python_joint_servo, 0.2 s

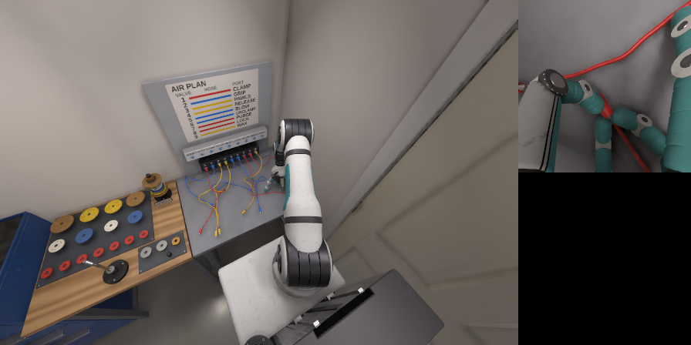R joints 27 62 81 -3 60 -5, 507 -246 7, -37 13 -92, 86 -31 -39, 15, tips 0 -14 130, 95 -31 142, 11 12 131, -11 12 132, -95 -31 142. Torso joints 798. Base. Camera 12 150 880, 57 -29 -77, -45 -89 0
arm.servo_j([0.478, 1.081, 1.409, -0.059, 1.054, -0.089])
arm.gripper.move(0.015)
arm.move_thumb(0.000, -0.014, 0.130)
arm.move_index(0.095, -0.031, 0.142)
arm.move_middle(0.011, 0.012, 0.131)
arm.move_ring(-0.011, 0.012, 0.132)
arm.move_little(-0.095, -0.031, 0.142)
torso.move(0.798)
base.move(0.000, 0.000, 0.000)

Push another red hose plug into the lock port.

arm.servo_j([0.478, 1.082, 1.407, -0.060, 1.055, -0.089])
arm.gripper.move(0.013)
arm.move_index(0.093, -0.030, 0.143)
arm.move_middle(0.009, 0.012, 0.131)
arm.move_ring(-0.009, 0.012, 0.131)
arm.move_little(-0.094, -0.031, 0.143)
